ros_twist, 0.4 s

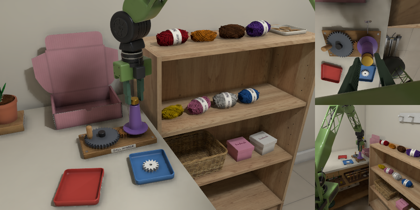R 766 -160 137, 0 0 -100, -53 -85 0, 36. Base. Camera 408 573 531, 32 -84 -45, -94 -35 -1

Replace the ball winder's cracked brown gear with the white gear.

twist: {linear: {x: 0.000, y: 0.000, z: 0.000}, angular: {x: 0.00, y: 0.00, z: -1.51}}
gripper: {position: 0.036}
cmd_vel: {linear: {x: 0.000, y: 0.000}, angular: {z: 0.000}}
